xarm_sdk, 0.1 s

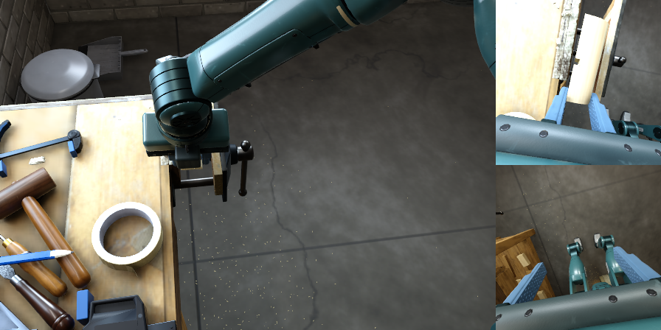R 349 50 1087, 0 0 -100, 0 -100 0, 110. L 416 562 924, 25 0 -97, -3 -100 -1, 34. Camera 29 549 1483, 54 -11 -83, -14 -99 4
right.set_servo_cartesian([348.6, 50.1, 1087.4, -180.0, 0.0, 0.0])
right.set_gripper_position(850)
left.set_servo_cartesian([415.5, 561.8, 924.2, -179.6, -14.6, -2.0])
left.set_gripper_position(262)

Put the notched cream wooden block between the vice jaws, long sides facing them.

right.set_servo_cartesian([348.5, 50.1, 1087.4, -180.0, 0.0, 0.0])
left.set_servo_cartesian([415.7, 562.9, 919.2, -179.9, -14.7, -1.2])
left.set_gripper_position(0)
